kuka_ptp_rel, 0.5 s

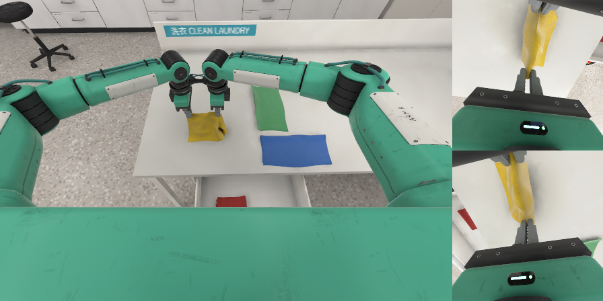R joints 76 10 -92 75 79 -81 -25, 626 35 916, -1 2 -100, 100 2 -1, 3. L joints 72 33 -86 90 76 -83 -32, 622 148 916, -1 -3 -100, -100 -2 1, 10. Torso joints 719. Base. Head 0 60. Camera 127 1 1492, 49 0 -87, 0 -100 0

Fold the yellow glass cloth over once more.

R: PTP_REL {A1 -0.05, A2 -0.14, A3 0.03, A4 -0.51, A5 0.08, A6 0.03, A7 -0.38}
R: GRIP(0.0)
L: PTP_REL {A1 -0.05, A2 -0.21, A3 0.00, A4 -0.53, A5 0.05, A6 0.07, A7 -0.32}
L: GRIP(5.8)
